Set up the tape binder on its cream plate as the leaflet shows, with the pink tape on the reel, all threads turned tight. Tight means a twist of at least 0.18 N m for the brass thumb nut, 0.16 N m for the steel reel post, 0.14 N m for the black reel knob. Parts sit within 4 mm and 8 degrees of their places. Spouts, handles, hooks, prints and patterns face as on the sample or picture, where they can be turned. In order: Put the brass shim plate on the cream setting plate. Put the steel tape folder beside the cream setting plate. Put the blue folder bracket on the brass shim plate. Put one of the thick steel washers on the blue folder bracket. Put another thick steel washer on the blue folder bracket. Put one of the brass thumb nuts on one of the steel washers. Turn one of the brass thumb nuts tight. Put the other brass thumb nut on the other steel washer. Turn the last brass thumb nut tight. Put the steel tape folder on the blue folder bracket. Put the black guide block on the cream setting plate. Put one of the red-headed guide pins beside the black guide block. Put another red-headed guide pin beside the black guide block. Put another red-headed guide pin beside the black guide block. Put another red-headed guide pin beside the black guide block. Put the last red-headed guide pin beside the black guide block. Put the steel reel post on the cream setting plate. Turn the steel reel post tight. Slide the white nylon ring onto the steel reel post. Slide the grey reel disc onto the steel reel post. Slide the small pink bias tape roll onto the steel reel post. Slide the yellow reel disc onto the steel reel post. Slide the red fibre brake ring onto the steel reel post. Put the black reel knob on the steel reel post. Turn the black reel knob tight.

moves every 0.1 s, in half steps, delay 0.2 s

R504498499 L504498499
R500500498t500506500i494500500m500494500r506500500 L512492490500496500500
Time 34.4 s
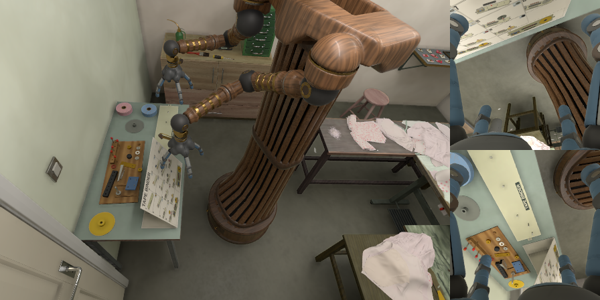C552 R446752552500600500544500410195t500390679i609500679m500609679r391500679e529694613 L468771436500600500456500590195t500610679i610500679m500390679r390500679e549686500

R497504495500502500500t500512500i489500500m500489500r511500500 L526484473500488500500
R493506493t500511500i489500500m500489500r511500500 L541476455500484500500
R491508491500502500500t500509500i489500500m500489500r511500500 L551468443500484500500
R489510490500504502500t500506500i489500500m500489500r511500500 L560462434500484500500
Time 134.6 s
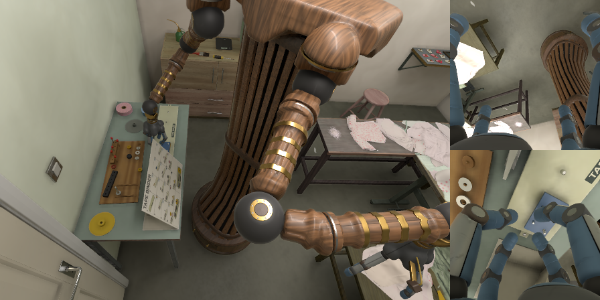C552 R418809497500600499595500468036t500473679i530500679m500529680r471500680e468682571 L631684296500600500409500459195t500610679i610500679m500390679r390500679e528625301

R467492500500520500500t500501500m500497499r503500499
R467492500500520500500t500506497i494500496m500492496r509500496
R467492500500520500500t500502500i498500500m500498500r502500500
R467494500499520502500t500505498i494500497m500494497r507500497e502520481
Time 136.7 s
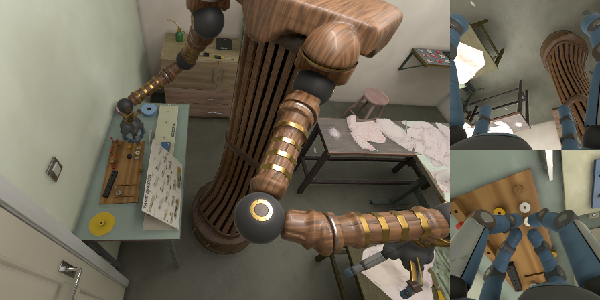C552 R388807495500600500552500415018t500481679i520500679m500519679r481500679e465697553 L631684296500600500409500459195t500610679i610500679m500390679r390500679e529625301

R501554498
R500558500
R502552501
R502540501
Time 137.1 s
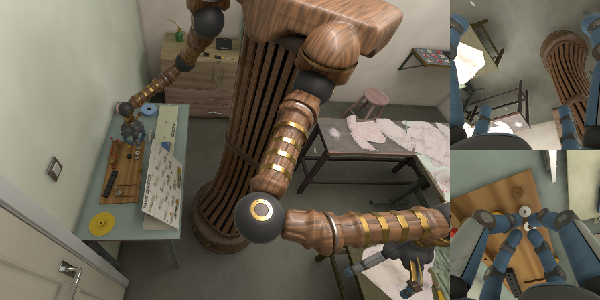C552 R387815495500600500552500415018t500481679i520500679m500519679r481500679e464700550 L631684296500600500409500459195t500610679i610500679m500390679r390500679e529625301

R502526501499500502500
R501514503
hold
R502500501
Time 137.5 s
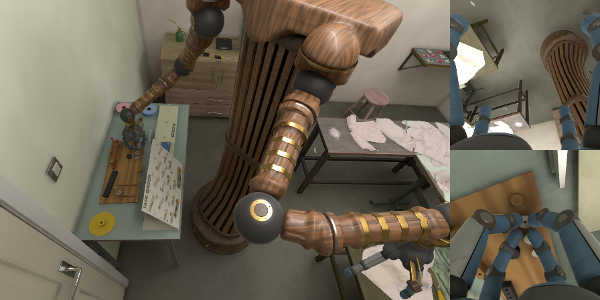C552 R387824495501600500552500415018t500481679i520500679m500519679r481500679e463702545 L631684296500600500409500459195t500610679i610500679m500390679r390500679e529625301

Rt500503500i497500500m500498500r502500500
Rt500505500i495500500m500496500r505500500
Rt500505500i495500500m500495500
Rt500505500i495500500m500495500r505500500
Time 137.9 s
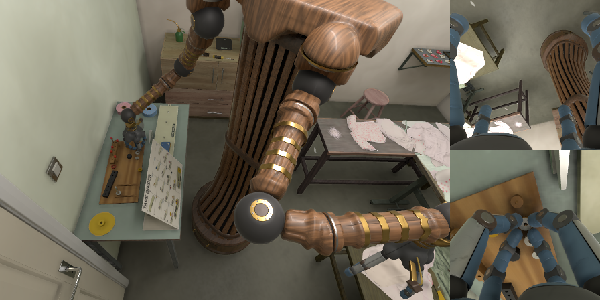C552 R387825495500600500552500415016t500482679i519500679m500518679r481500679e463702545 L631684296500600500409500459195t500610679i610500679m500390679r390500679e529625301

Rt500506500i494500500m500495500r505500500
Rt500506500i494500500m500495500r505500500
Rt500506499i493500499m500499499r506500499
Rt500503498i496500498m500497498r503500498
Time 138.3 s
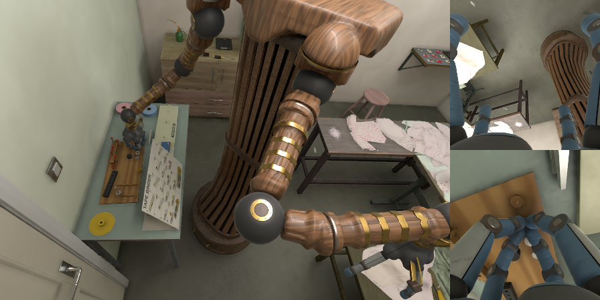C552 R387825495500600500552500415007t500488679i514500680m500514679r486500679e463702545 L631684296500600500409500459195t500610679i610500679m500390679r390500679e529625301

Rt500506496i491500494m500491495r509500495
Rt500510494i485500491m500486492r514500491
Rt500512493i482500489m500483490r517500490
hold
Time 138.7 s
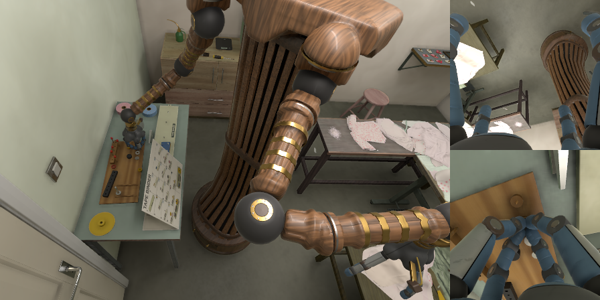C552 R387825495500600500552500415004t500490680i513500680m500514679r487500680e463702545 L631684296500600500409500459195t500610679i610500679m500390679r390500679e528625301

hold
R502484501
R505464503500504500500
R522452506500514500500
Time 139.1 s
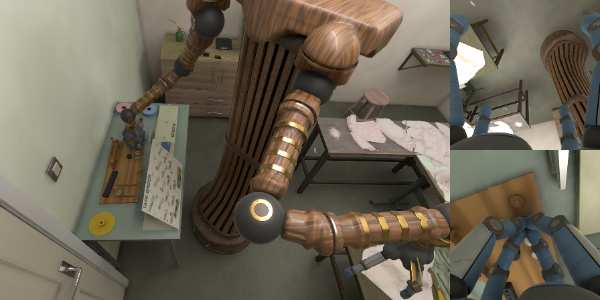C552 R388825495500600500552500415003t500490679i513500680m501513679r487501679e463702545 L631684296500600500409500459195t500610679i610500679m500390679r390500679e528625301

R544452510500524500500
R570462516500534500500e554482544
R592474522498542499500e567480546
R601486525498546499500e590492530
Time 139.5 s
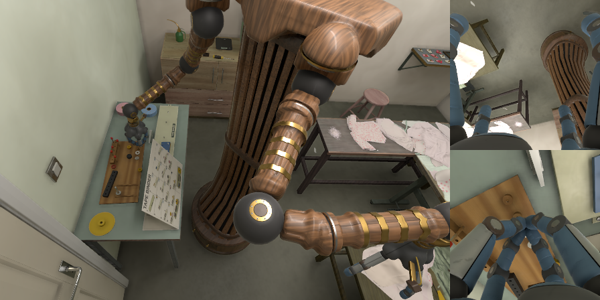C552 R392816496500600500544500410003t500490679i513500680m501513679r487501680e470701550 L630684296500600500409500459195t500610679i610500679m500390679r390500679e529625301

R601496525498546499500
R602502523499546497500
R599504521499546497500
R584510519501546498500
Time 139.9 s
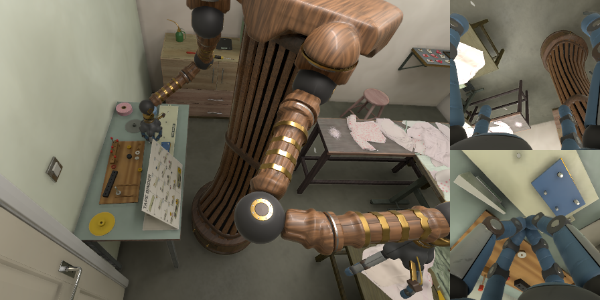C552 R416812501499600499507500400003t500490679i513500680m501513679r487501679e489698558 L631684296500600500409500459195t500610679i610500679m500390679r390500679e529625301

R567516517501544498500
R546518511499536497500
R525520508499524497500
R511514505501512498500
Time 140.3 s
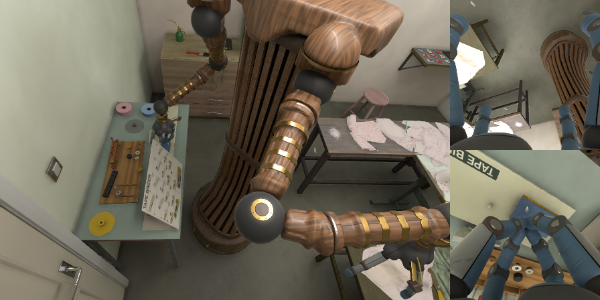C552 R433815505499600500473500404003t500490679i513500680m501513679r487501679e509697557 L631684296500600500409500459195t500610679i610500679m500390679r390500679e528625301

hold
hold
hold
hold
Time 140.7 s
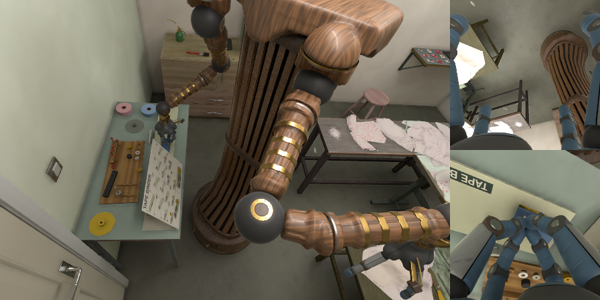C552 R435817505500600500465500406003t500490679i513500680m501513679r487501679e513699555 L631684296500600500409500459195t500610679i610500679m500390679r390500679e528625301

R499504502
R496508503
R496510503
R499510502
R499510502
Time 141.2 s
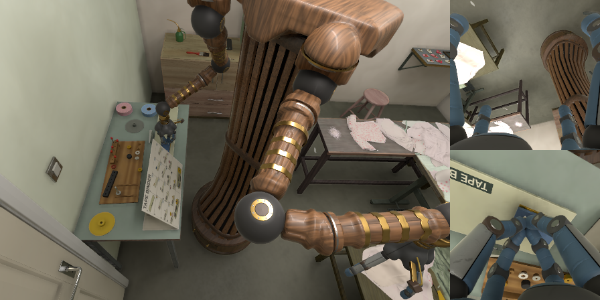C552 R435818505500600500465500406003t500490679i513500680m501513679r487501679e512699554 L631684296500600500409500459195t500610679i610500679m500390679r390500679e528625301

R501510503
R501512503
R501500503
hold
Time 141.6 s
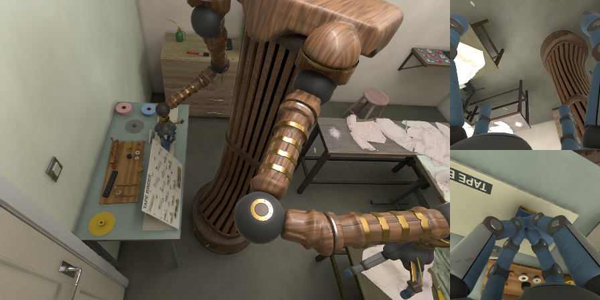C552 R434819505500600500465500406003t500490679i513500680m501513679r487501679e512699554 L631684296500600500409500459195t500610679i610500679m500390679r390500679e528625301

hold
R499500502
hold
hold
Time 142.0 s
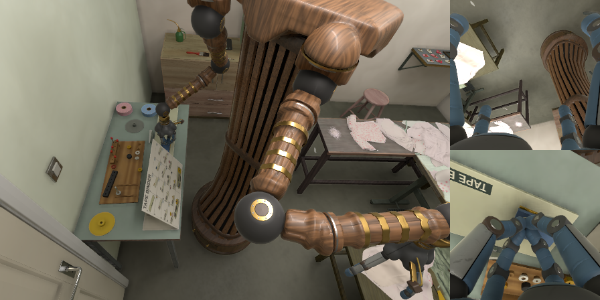C552 R434819506500600500465500406003t500490679i513500680m501513679r487501680e512700554 L631684296500600500409500459195t500610679i610500679m500390679r390500679e528625301

hold
R499496502
R499492502
R503494504
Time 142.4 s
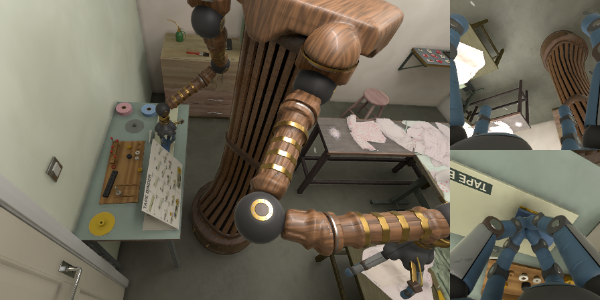C552 R434819506500600500465500406003t500490679i513500680m501513679r487501680e512700554 L631684296500600500409500459195t500610679i610500679m500390679r390500679e528625301

R504500502
R502506501
R501508503
R501508503
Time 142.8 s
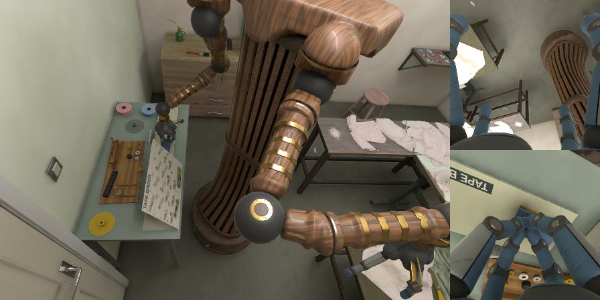C552 R434819506500600500465500406003t500490679i513500680m501513679r487501680e512699554 L631684296500600500409500459195t500610679i610500679m500390679r390500679e528625301

R501510503
R501512503
R501510503
R499510502
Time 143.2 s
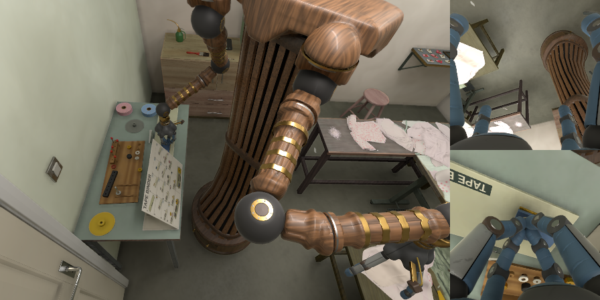C552 R435820506500600500465500406003t500490679i513500680m501513679r487501680e512700553 L631684296500600500409500459195t500610679i610500679m500390679r390500679e528625301

R499510502
hold
hold
hold
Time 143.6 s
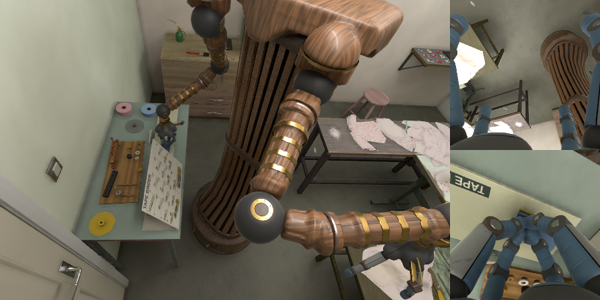C552 R435823506500600500465500406003t500490679i513500680m501513679r487501680e511700553 L631684296500600500409500459195t500610679i610500679m500390679r390500679e528625301

R500500500t500509494i485500491m499486492r514499491
Rt500502497i494500495m499494496r506499495
R499498502t500495499i502500498m499502499r498499498
Rt500493500i505500499m499505500r495499500
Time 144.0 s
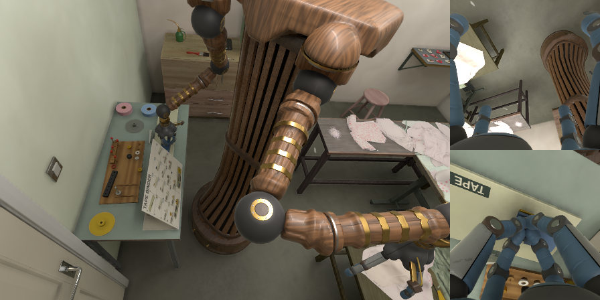C552 R435823506500600500465500406004t500490679i513500680m501513679r487501679e511700553 L631684296500600500409500459195t500610679i610500679m500390679r390500679e528625301

R501496503t500493501i505501500m500506501
R501494503t500496501m500504501
R499478502500502500500t500499500
R493458497500506500500t500499500i502500500m500502500r498500500
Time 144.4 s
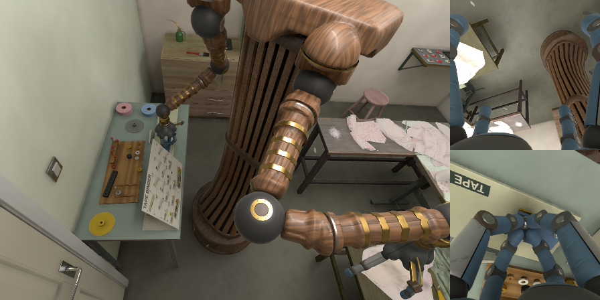C552 R434822505500600500465500406015t500483679i517500679m500517679r483500679e512700553 L631684296500600500409500459195t500610679i610500679m500390679r390500679e528625301

R471448482500510500500
R447448463498512499500
R429456450498512499500
R420468446500514500500
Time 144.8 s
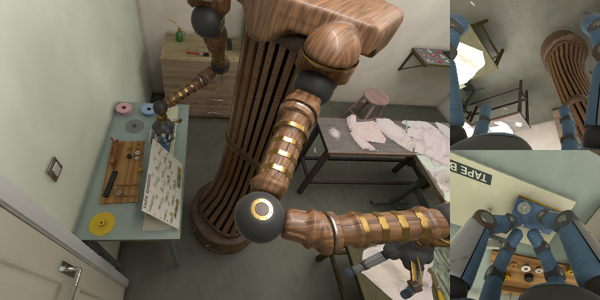C552 R430813503500600500460500408018t500481679i519500679m500519679r481500679e512700553 L631684296500600500409500459195t500610679i610500679m500390679r390500679e528625301

R417478442502514501500
R417482442502514501500
R416484444500514500500
R417488446499514502500e444538409
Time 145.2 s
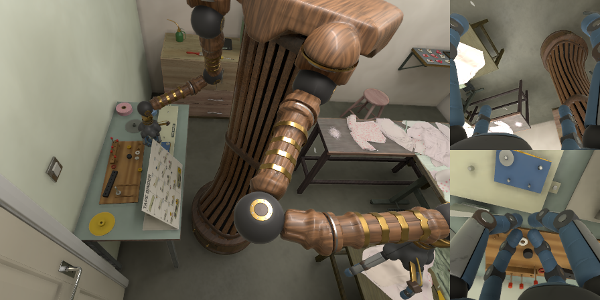C552 R414807492500600500452500412019t500481679i519500679m500519679r481500679e502709541 L631684296500600500409500459195t500610679i610500679m500390679r390500679e528625301

R426496451501514503500e451532409
R438504459502514501500
R457514470501514503500
R475518483501512503500
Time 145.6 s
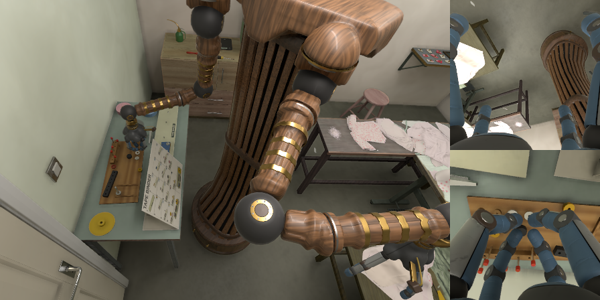C552 R396804479501600499443500418019t500481679i519500679m500519679r481500679e491718521 L631684296500600500409500459195t500610679i610500679m500390679r390500679e529625301

R488512497501508503500
R497504501
hold
hold
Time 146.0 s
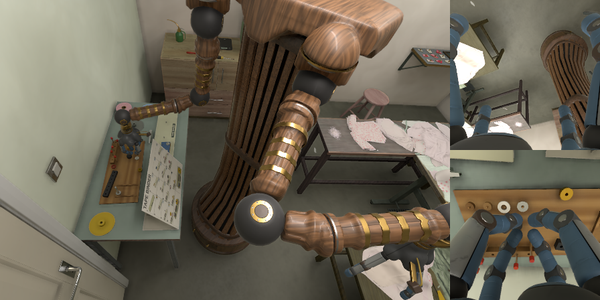C552 R389807474501600499436500424019t500481679i519500679m500519679r481500679e487721508 L631684296500600500409500459195t500610679i610500679m500390679r390500679e529625301

hold
hold
R500520504500504500500
R501540507500508500500
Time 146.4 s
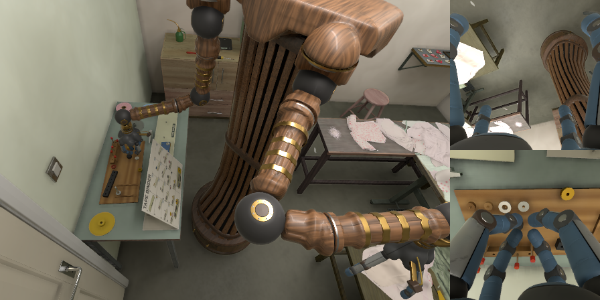C552 R389807474500600500436500423019t500481679i519500679m500519679r481500679e487721509 L631684296500600500409500459195t500610679i610500679m500390679r390500679e529625301

R501552507500510500500
R500558504500508500500
R501554503
R502542501
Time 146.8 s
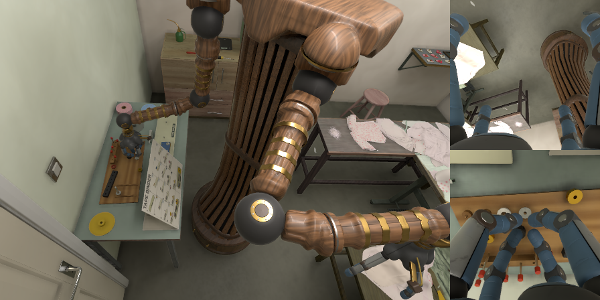C552 R389817475500600500431500427019t500481679i519500679m500519679r481500679e486721505 L631684296500600500409500459195t500610679i610500679m500390679r390500679e529625301

R501526503
R501514503
hold
hold
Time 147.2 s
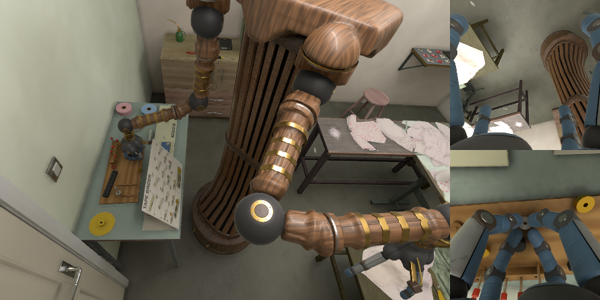C552 R389825475501600500431500428019t500481679i519500679m500519679r481500679e485722499 L631684296500600500409500459195t500610679i610500679m500390679r390500679e529625301

R501500503
Rt500504500i498500500m500497500r503500500
Rt500506500i495500500m500495500r505500500
Rm500494500r505500500
Rt500506500i495500500m500499500r506500500
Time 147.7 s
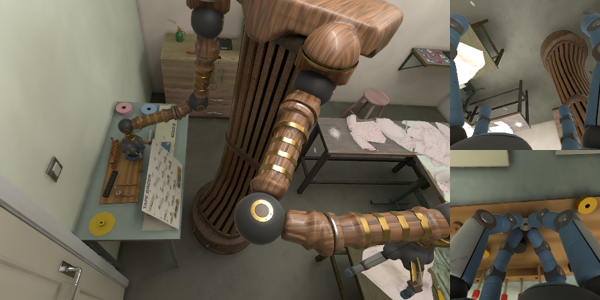C552 R389825475500600500431500428018t500482679i519500679m500519679r481500679e485722499 L631684296500600500409500459195t500610679i610500679m500390679r390500679e529625301

Rt500506499i494500499m500500499r506500499
Rt500506499r506500499
Rt500505499i499500499r507500499
Rt500503498i495499497m500496498r505499497
